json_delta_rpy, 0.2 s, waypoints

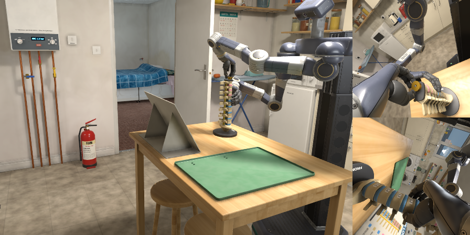R 419 -204 936, 72 58 -37, -63 78 0, 41, tips 15 19 124, 21 74 126, 4 75 126, -12 74 122, -27 73 109. L 429 -208 1093, 0 -3 -100, 82 58 -1, 11, tips 10 -35 123, 23 -63 126, 6 -57 123, -10 -43 56, -22 -42 51. Base. Camera 822 1497 1275, -5 -97 -25, -100 5 1

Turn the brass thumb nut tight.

{"right": {"position": {"x": 0.3, "y": -1.2, "z": -0.1}, "rotation": {"roll": 0.1, "pitch": 0.1, "yaw": -0.1}, "grip": 0.27, "thumb": {"thumb_x": 1.2, "thumb_y": 27.5, "thumb_z": -7.7}, "index": {"index_x": -0.6, "index_y": -16.3, "index_z": -3.9}, "middle": {"middle_x": 0.4, "middle_y": -9.9, "middle_z": -2.4}, "ring": {"ring_x": 0.6, "ring_y": -5.0, "ring_z": -1.1}, "little": {"little_x": 0.2, "little_y": -2.9, "little_z": -0.1}}, "left": {"position": {"x": -1.2, "y": 3.6, "z": 0.2}, "rotation": {"roll": 0.7, "pitch": 0.3, "yaw": 0.0}, "grip": 0.08, "thumb": {"thumb_x": 5.0, "thumb_y": 0.0, "thumb_z": 0.0}, "index": {"index_x": 0.0, "index_y": 2.0, "index_z": -1.0}, "middle": {"middle_x": 0.0, "middle_y": -3.7, "middle_z": 1.0}, "ring": {"ring_x": 0.0, "ring_y": 1.0, "ring_z": 2.0}, "little": {"little_x": 0.0, "little_y": 1.0, "little_z": 1.0}}}
